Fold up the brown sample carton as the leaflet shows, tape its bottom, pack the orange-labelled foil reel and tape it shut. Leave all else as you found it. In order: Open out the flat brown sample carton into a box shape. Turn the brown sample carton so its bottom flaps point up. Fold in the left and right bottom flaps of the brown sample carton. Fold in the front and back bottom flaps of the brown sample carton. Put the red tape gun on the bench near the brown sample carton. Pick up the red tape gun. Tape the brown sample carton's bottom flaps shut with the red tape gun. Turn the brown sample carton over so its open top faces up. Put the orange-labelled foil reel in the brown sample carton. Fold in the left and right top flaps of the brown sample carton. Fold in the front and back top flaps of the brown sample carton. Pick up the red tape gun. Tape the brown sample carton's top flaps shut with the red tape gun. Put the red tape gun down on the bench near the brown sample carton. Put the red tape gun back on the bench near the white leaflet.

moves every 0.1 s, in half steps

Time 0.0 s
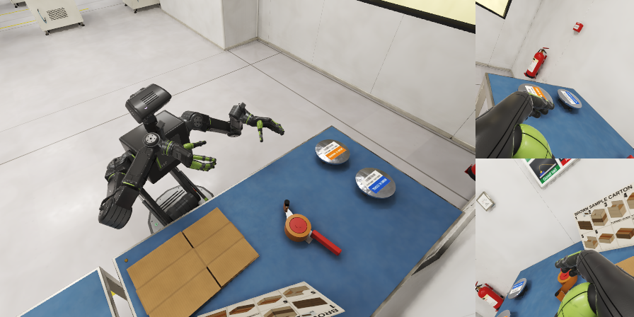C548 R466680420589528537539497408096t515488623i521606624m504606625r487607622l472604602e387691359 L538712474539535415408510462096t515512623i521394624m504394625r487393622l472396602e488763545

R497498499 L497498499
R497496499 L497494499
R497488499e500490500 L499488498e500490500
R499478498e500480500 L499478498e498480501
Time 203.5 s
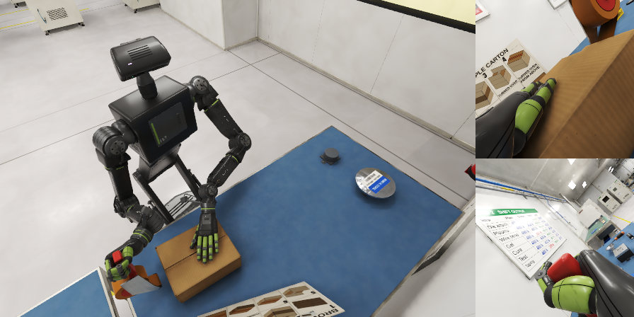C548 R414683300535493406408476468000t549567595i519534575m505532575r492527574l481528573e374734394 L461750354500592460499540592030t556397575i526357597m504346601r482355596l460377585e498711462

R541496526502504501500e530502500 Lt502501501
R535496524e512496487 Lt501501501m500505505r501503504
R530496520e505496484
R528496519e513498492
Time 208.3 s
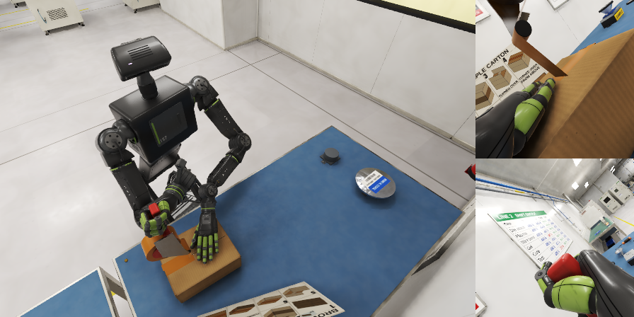C548 R448646316537498407410474465000t549567595i519534575m505532575r492527574l481527573e406717371 L461750354501591460500540591030t555396574i527357597m504346602r482355598l460377585e497711462

R581486468524468521500e534462475 Lm501507507
R592514467528464523500e526470482
R594530475528464523500e514472478
R594538485528464523500e514478485 Lm500507507r500503502
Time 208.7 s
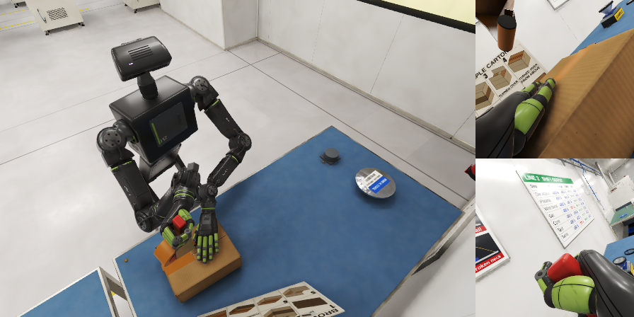C548 R469652310558523422428470438000t549567595i519534575m505532575r492527574l481527573e411710365 L461750354501591460500540591029t555396574i527357597m505347602r482355598l460377585e497712462

R593542492528464523500e519478492
R594544501526462522500e512474484 L505500504
R594546508526460522500e514474485 L506490502
R590546517526460522500e518478493 L507482500i499502502r500501502
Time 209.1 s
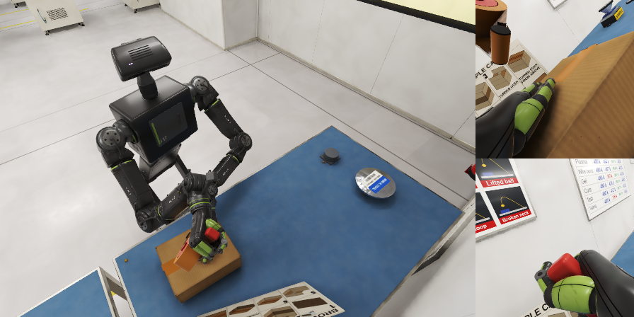C548 R490663311572545447453475416000t549567595i519534575m505532575r492527574l481528573e415705363 L461749353501592461500539592027t555396574i527359599m505349605r483358599l460377585e498710461

R590548527526460522500e514474488 L508478499
R585548536524458521500e516474489 L507472498i500498498r500499499
R579548544524458521500e516474489 L506470499m499498498r500498498
R576546555524456521500t498509493e516470489 L500470510503500500500i500498498m500494494
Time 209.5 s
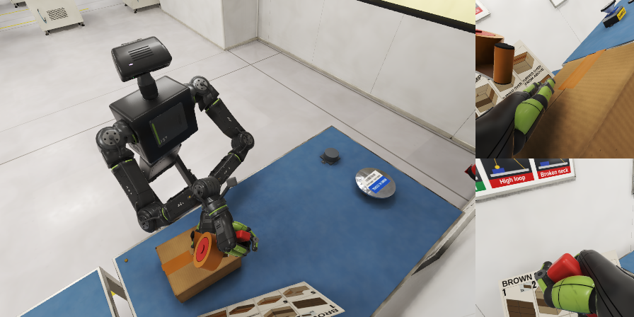C548 R507673318576560475480484403000t549567595i519534575m505532575r492527574l481528573e418700361 L463744353501593462499538593026t555396574i527358598m505353608r482357599l460377585e500707460

R572542561524454518500r500501497e519472494 L495474524504500501500i500499499
R566538572525452516500t499509493e516470492 L487476540507500500500m500496496
R562536581525452516500e514466488 L484480555510500500500
R554530585524450515500r500501496e514468491 L482480561512500501500
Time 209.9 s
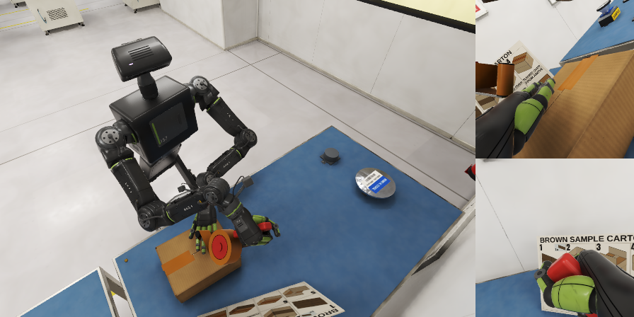C548 R523684336569570517520503402000t550567594i519534575m505532575r492528574l481528574e420694359 L460739362500595468499532595030t555396574i527357597m505347602r482355597l460377585e504705462

R546526592523448512500e520476500 L482482561512502501500
R537514598524446508500e518474499 L483484560513502500500
R528504603525446506500e522476504 L482486557513500500500
R516492602526444505500e526484515 L485488554513500500500
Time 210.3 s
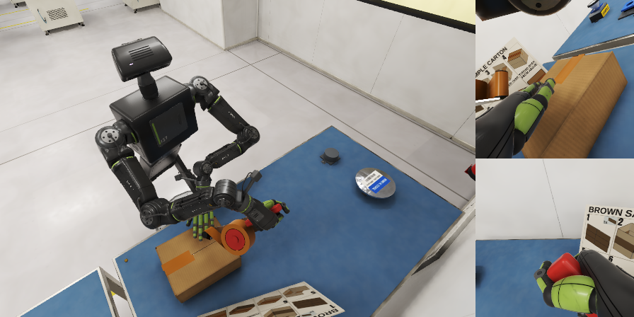C548 R530687359552566554557521420000t551567594i519534575m505532575r492528574l481528574e423690359 L456736375500597477499523597030t555396574i527357597m505347602r482355597l460377585e507704466

R508482603527442500500e528488519 L486490552513500500500
R495468601528442496500 L487496548513500500500
R482456594529444492500 L490502540510500500500
R472444581528444486500 L492510527507502500500
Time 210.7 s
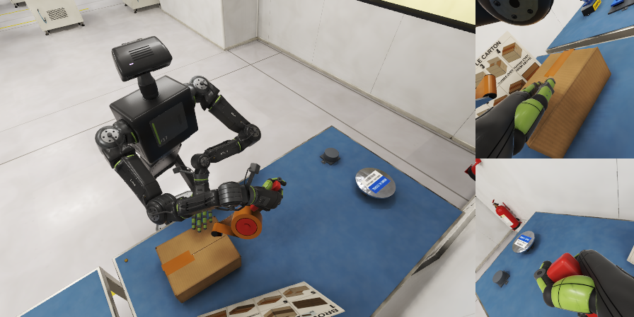C548 R527679380525549584585529457000t551567594i519534575m505532575r492528574l481528574e428689363 L454736384500599485499515599030t555396574i527357597m505347602r482355597l460377585e509704468

R463434572532446481500 L495516514
R454424555534448478500 L496520505
R447422538534450475500 L499522502
R438418519536454469500 L499524502
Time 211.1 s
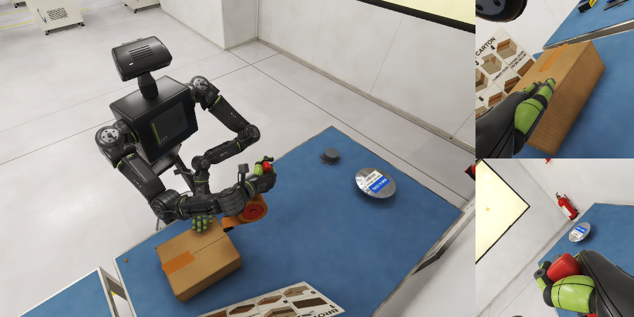C548 R516662391497523597599516499000t551567594i519534575m505532575r492528574l481528574e432689366 L454741385500599486500514599030t555396574i527357597m505347602r482355597l460377585e508705470

R434420501536458465500e501490496 L499522502
R430430483539462462500e492488481 L499520502
R433450470538466463500e490494487 L497518500
R447500470532474471500e489508492 L497516500
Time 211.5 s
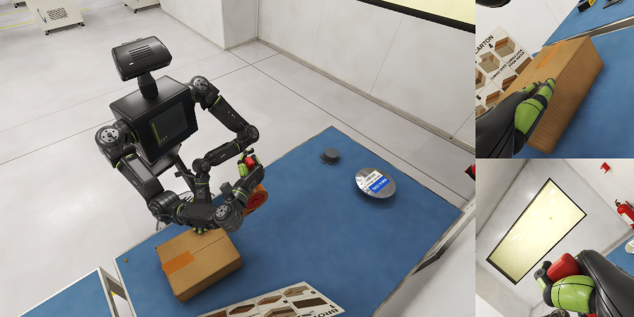C548 R501649387473499596595484526000t551567595i519534575m505532575r492528574l481528573e431689365 L454745385500599484500516599031t555396574i527356596m504344599r482354597l460377585e507707471

R468552479522482481500e485520496 L499514502
R485586486510490490500e488526503 Lm500503504
R495596494e488522503 Lm500504505
R495594496e484520501 Lr500502502
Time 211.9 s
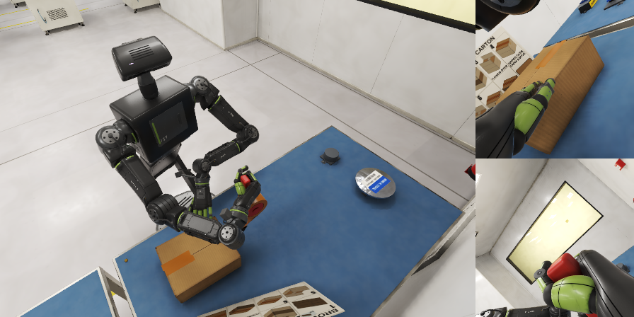C548 R498668384467493594592476530000t551567595i519534575m505532575r492528574l481528573e427695365 L454746385500598483500517598032t555396574i527355596m504344598r482354596l460377585e507708472

R491586496e486518502 L499508502i500502502m500506506r500502503
R490572497 Lm501506507
R491554498 Lm501506507r500503503
R494532501
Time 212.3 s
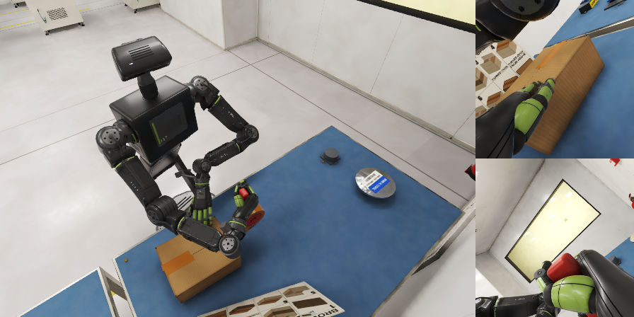C548 R497683383468493594592476530000t551567595i519534575m505532575r492528574l481528573e425699366 L454746385500598482500518598031t555396574i527356596m504344599r482355597l460377585e507708472

Li500502502m501507508
hold
Lm500508508r500503503
Li500502502m500508509r500503504
Li500502503
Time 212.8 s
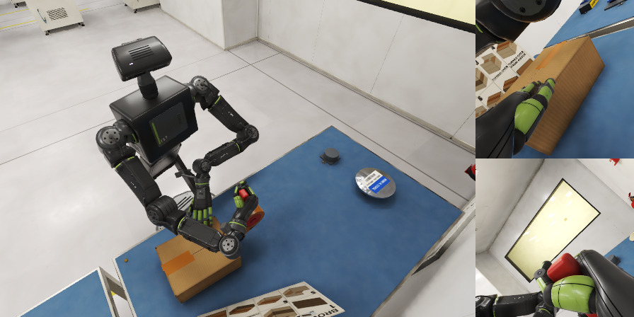C548 R497684383467494594592476530000t551567594i519534575m505532575r492528574l481528573e425699366 L454745385500598482500518598030t555396574i527357597m504345600r482355597l460377585e507708472

R497496500497500498500 Li500502503
Lm501508509r500502503
Li500501502m501509509r500502502
Lr500501501
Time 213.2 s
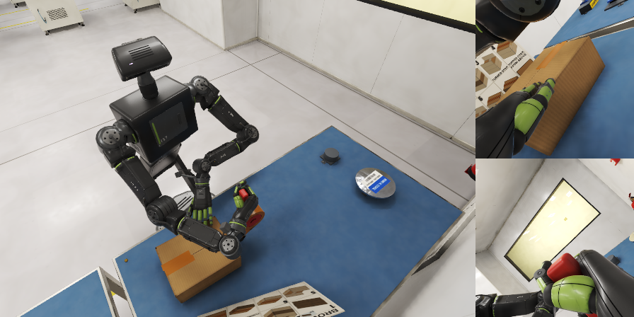C548 R497684383467494594592476530000t551567594i519534575m505532575r492528574l481528573e425699366 L454745385500598482500518598030t555396574i527357598m504345601r482355598l460377585e507708472

Li501501501m501509509r500501501
Lr500502502
R486498495497502500500 Lm501509510r500502502
R470500483497504500500 Li500501500
